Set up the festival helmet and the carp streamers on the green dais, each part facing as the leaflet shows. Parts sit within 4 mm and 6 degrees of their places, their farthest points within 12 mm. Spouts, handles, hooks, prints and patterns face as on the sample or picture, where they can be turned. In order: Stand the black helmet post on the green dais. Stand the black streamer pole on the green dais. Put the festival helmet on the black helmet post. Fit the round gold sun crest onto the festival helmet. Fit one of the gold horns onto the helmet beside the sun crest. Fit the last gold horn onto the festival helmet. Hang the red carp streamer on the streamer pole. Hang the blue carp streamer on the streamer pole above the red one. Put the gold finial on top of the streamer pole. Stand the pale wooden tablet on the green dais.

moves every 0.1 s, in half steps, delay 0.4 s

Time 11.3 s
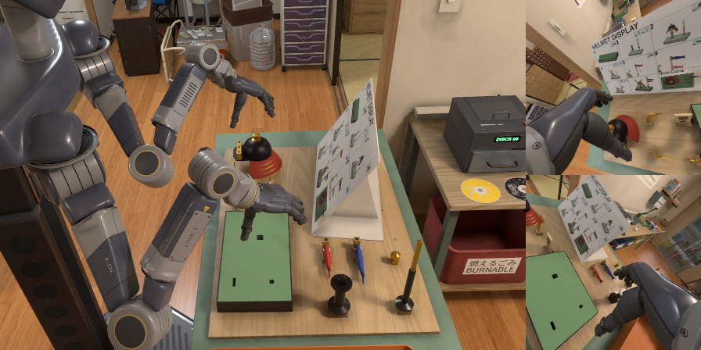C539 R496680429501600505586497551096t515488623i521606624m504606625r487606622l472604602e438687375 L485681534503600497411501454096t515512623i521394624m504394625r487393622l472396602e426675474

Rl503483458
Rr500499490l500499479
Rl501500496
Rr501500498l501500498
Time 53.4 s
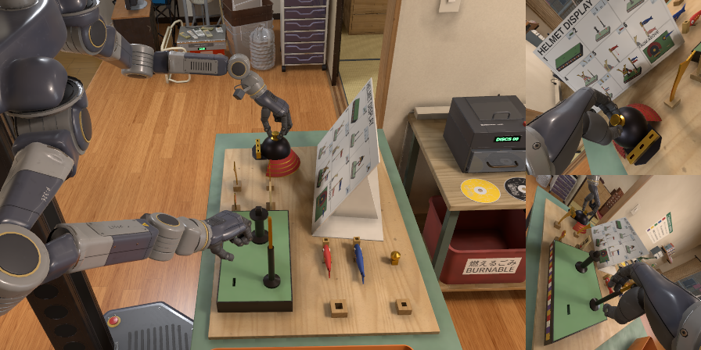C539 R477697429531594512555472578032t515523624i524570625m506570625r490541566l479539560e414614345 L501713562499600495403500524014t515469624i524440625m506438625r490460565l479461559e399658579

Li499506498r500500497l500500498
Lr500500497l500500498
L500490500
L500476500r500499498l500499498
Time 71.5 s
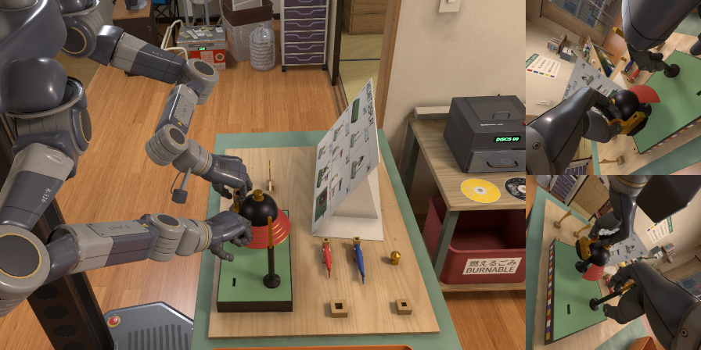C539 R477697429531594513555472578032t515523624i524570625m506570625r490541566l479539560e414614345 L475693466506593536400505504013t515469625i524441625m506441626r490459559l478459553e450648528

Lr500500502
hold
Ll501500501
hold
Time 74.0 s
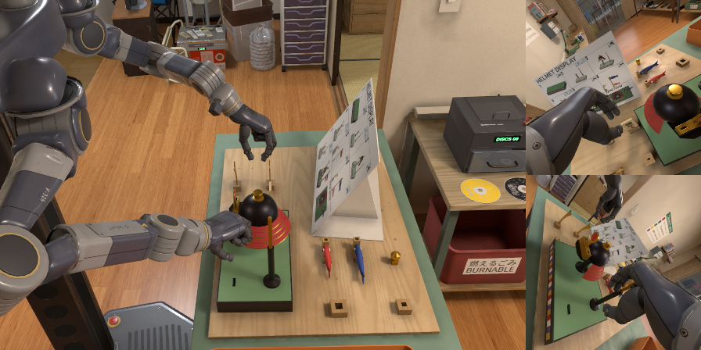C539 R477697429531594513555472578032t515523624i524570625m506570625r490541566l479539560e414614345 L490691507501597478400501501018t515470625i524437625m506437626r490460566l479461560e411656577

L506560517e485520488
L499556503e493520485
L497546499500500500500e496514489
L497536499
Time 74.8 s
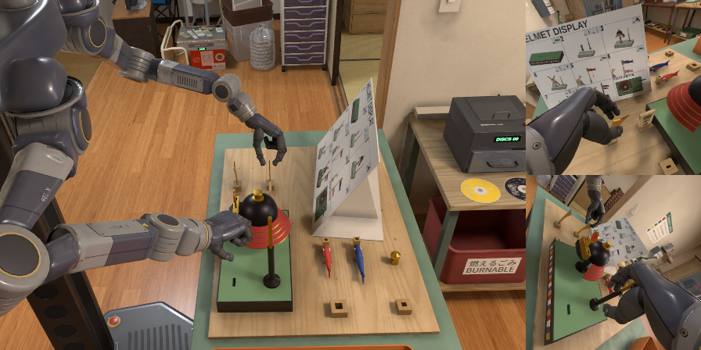C539 R477697429531594513555472578032t515523624i524570625m506570625r490541566l479539560e414614345 L496711521500590457400500500018t515470625i524437625m506437626r490460566l479461560e398661577

hold
hold
hold
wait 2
Lt500493500i500505500m501506500
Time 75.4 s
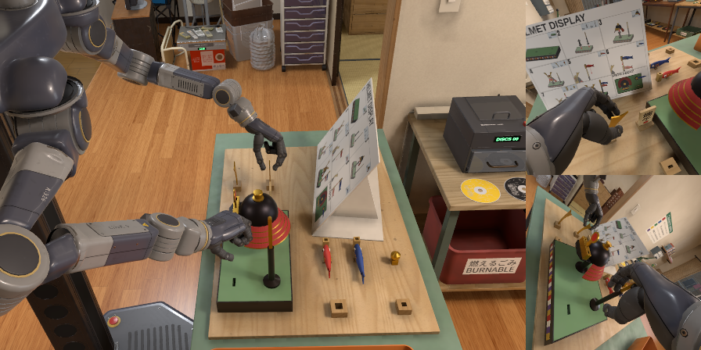C539 R477697429531594513555472578032t515523624i524570625m506570625r490541566l479539560e414614345 L496713521500590457400500500018t515470625i524437625m506437626r490460566l479461560e398661576

L497498499
Lt500493500i500505500m500506500
Lt500494500i500505500m500506500
Lt500494500i500505500m500506500
Lt500494500i500505500m500506500
Lt500497499i500504500m500502499
Lt500492497i499502499m499504497r500500499l500500499
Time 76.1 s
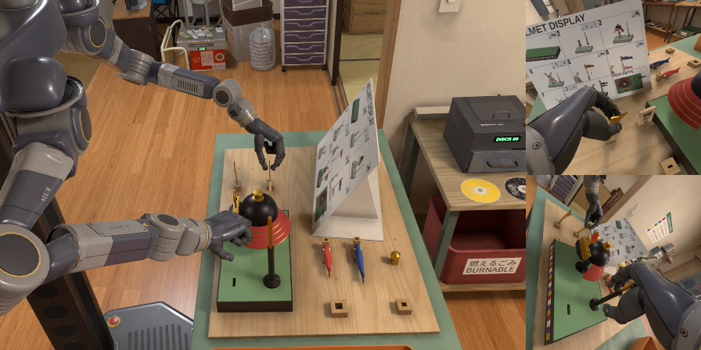C539 R477697429531594513555472578032t515523624i524570625m506570625r490541566l479539560e414614345 L496713521500590457400500500004t515462625i524443626m506444626r490460566l479461560e398661576

L498500501r500500497l501500497
hold
Lr500500497
L498490501r500500497l500499498
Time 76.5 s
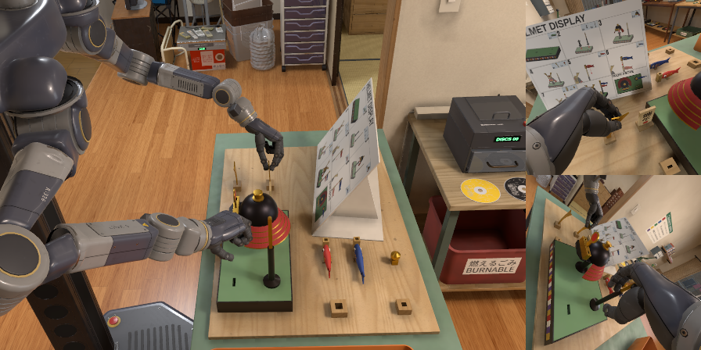C539 R477697429531594513555472578032t515523624i524570625m506570625r490541566l479539560e414614345 L496713521500590457400500500000t515461625i524446626m507446626r490460566l479461560e398661576

L498478501
L498460501
L498442501r500499499l500499499
L498424501e511472521
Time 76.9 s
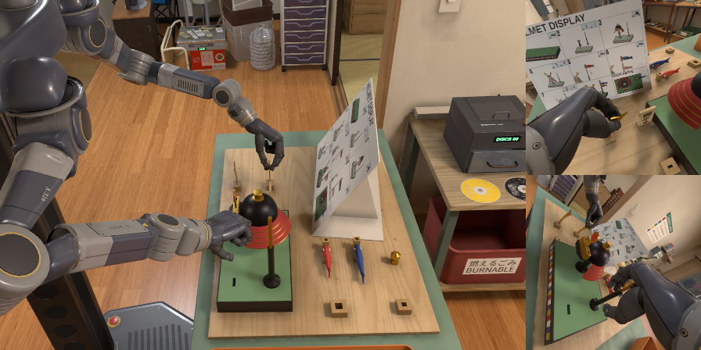C539 R477697429531594513555472578032t515523624i524570625m506570625r490541566l479539560e414614345 L496713521500590457400500500000t515460625i523445625m506446626r490460562l479461557e398661576

L498410501e515464527
L497400499e519460525
L496398495e523458524
L490404484497500499500e523462520
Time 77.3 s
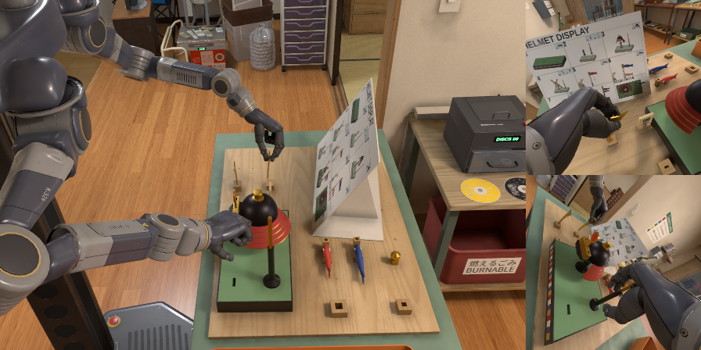C539 R477697429531594513555472578032t515523624i524570625m506570625r490541566l479539560e414614345 L496701521500590457400500500000t515460625i523445626m506446626r490459561l479460555e399658579

L482416466e523470513
L471434446
L461458427498502501500
L456478414
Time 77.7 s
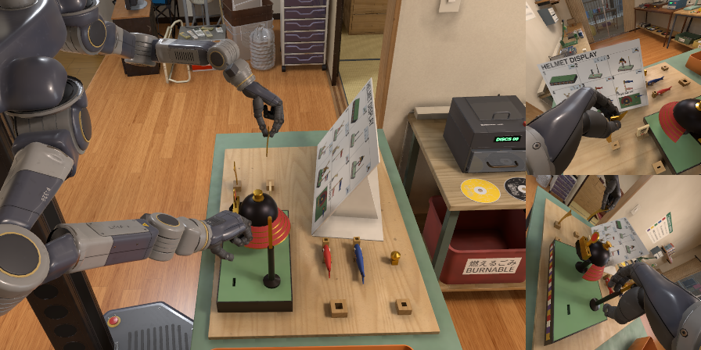C539 R477697429531594512555472578032t515523624i524570625m506570625r490541566l479539560e414614345 L495679520500590457400500499000t515460625i523445626m506446626r490459560l479459555e403649585

L453490410497500499500
L453494410497500499500e539512472
L453494410e548510467
L453494410498500501500e555512458
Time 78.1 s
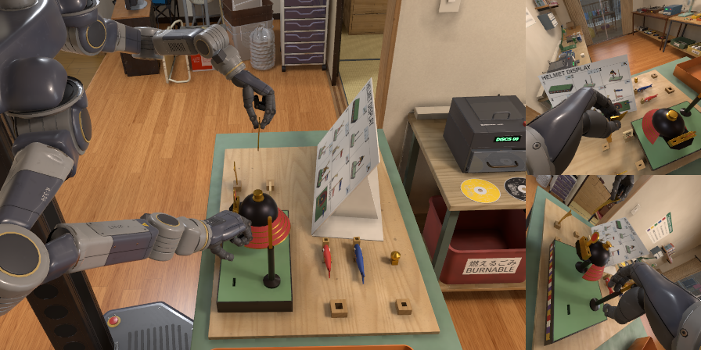C539 R477697429531594512555472578032t515523624i524570625m506570625r490541566l479539560e414614345 L488669505500590456400500500000t515460625i523445626m506446626r490459560l479459555e410647583

L453494410496500501500e559514450
L453492410e563510443
L453492410497502499500e562508435
L464498419e555508433
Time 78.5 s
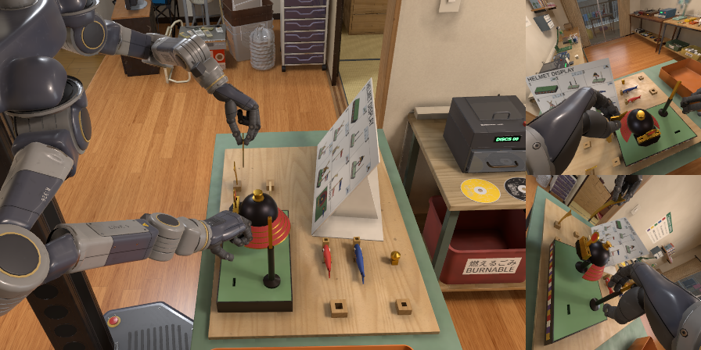C539 R477697429531594513555472578032t515523624i524570625m506570625r490541566l479539560e414614345 L478668485500589455400500500000t515460625i523445626m506446626r490459560l479459555e420650576

L482506434497500499500e542506442
L502514451e526504458
L519522464
L525522473
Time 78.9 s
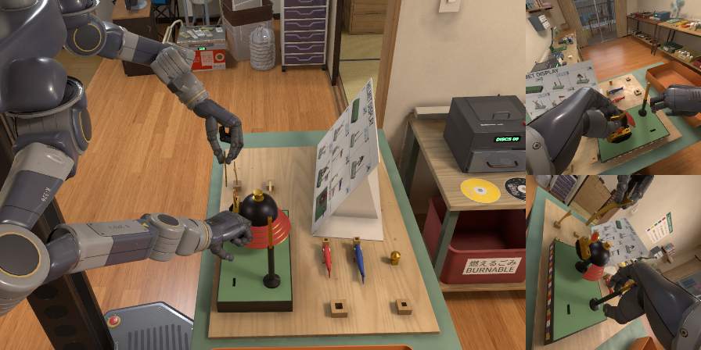C539 R477697429531594512555472578032t515523624i524570625m506570625r490541566l479539560e414614345 L469667465500588453400501501000t515460625i523445626m506446626r490459560l479459555e434652562

L521518480
L513512487
L505504496
hold
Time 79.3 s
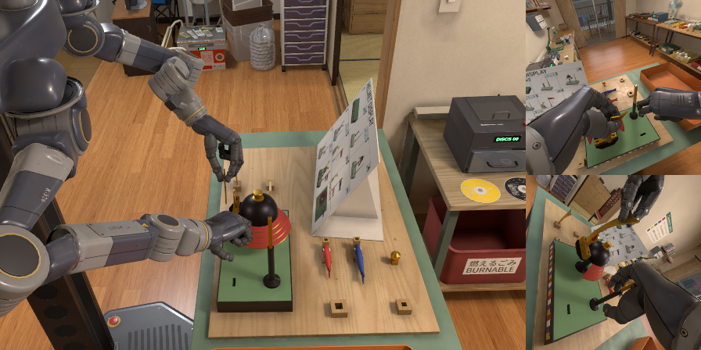C539 R477697429531594513555472578032t515523624i524570625m506570625r490541566l479539560e414614345 L472670457501588453400501500000t515460625i523445626m506446626r490459560l479459555e437653556

hold
hold
Lt500494498i500504499m500503499r500500499l500500499
hold
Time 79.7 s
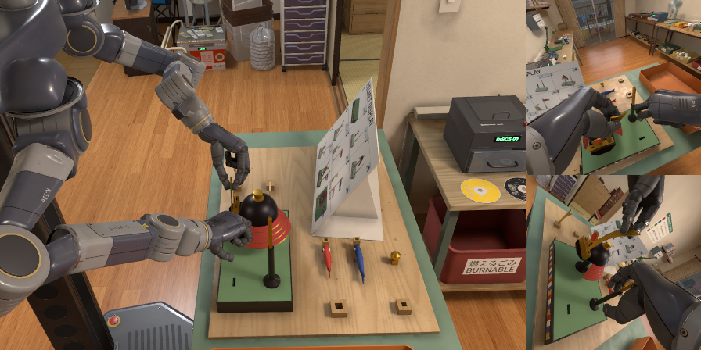C539 R477697428531594513555472578032t515523624i524570625m506570625r490541566l479539560e414614345 L475673454501588452400501500000t515460625i523445626m506446626r490459560l479459555e438654553

L497500503
hold
hold
hold
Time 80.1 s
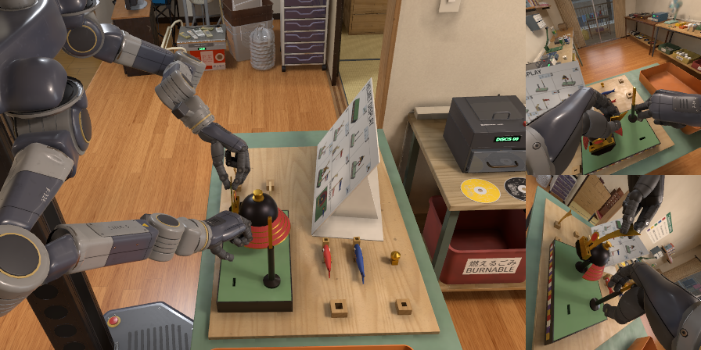C539 R477697429531594513555472578032t515523624i524570625m506570625r490541566l479539560e414614345 L475673454501588452400501500000t515460625i524446626m506446626r490459560l478459554e438654553

L494506502503496495500
L492512503502494489500
L494508502501496491500
hold
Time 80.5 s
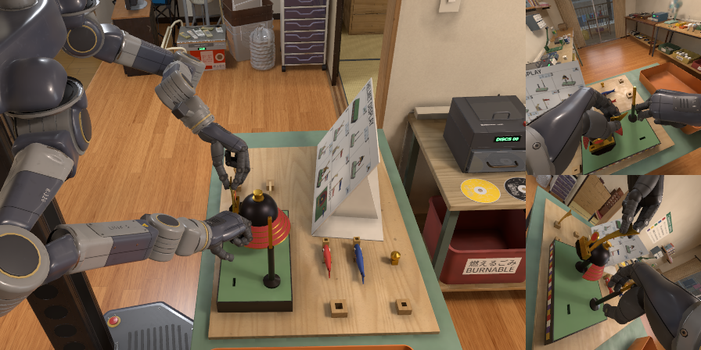C539 R477697429531594513555472578032t515523624i524570625m506570625r490541566l479539560e414614345 L475673454501588452400501500000t515460625i524446626m506446626r490459560l478459554e438654553

hold
L497504503
L497508503
L498508501501500502500
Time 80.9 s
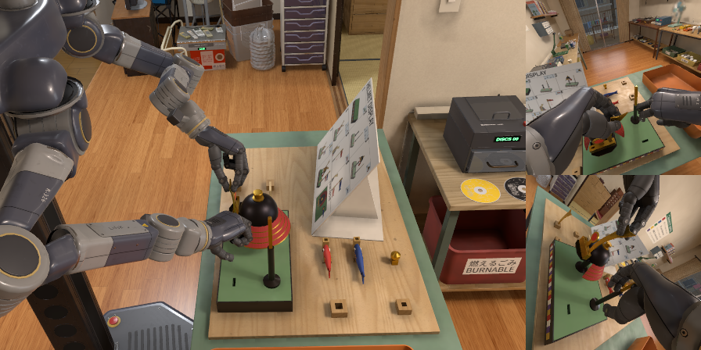C539 R477697429531594513555472578032t515523624i524570625m506570625r490541566l479539560e414614345 L474675454507588454400506497000t515460625i524446626m506446626r490459560l478459554e437656553

L498506501e503496501
Le501496504
L497502503
hold
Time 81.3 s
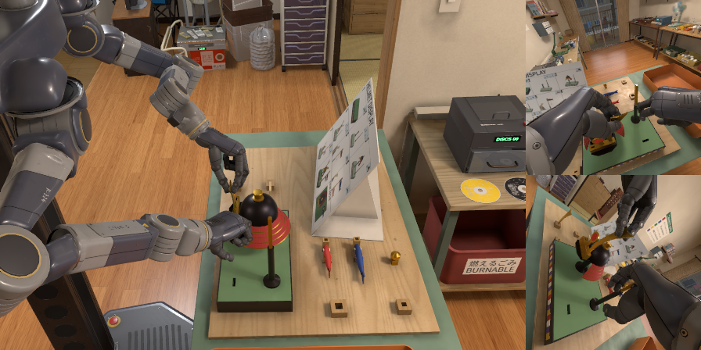C539 R477697429531594513555472578032t515523624i524570625m506570625r490541566l479539560e414614345 L474676455506589454400506497000t515460625i524446626m506446626r490459560l478459554e437656553

hold
L499504503t501492498i499503498m500505498
L498510501498500501500t501488496i498505497m500507497r499499499l500500499
L496514501499500498500t501487496i498506498r499499498l500499498
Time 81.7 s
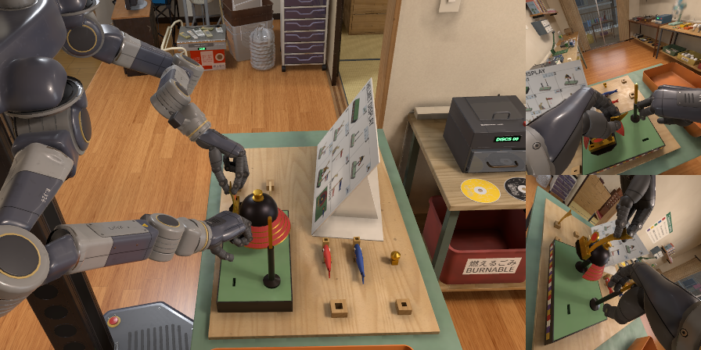C539 R477697429531594513555472578032t515523624i524570625m506570625r490541566l479539560e414614345 L474677455506589454400505497000t515460625i524446626m506446626r490459560l478459554e437656553

L494514500m499506497
L491514499503500495500i499506498r500499498
L491516499504500494500
L491514499503500495500
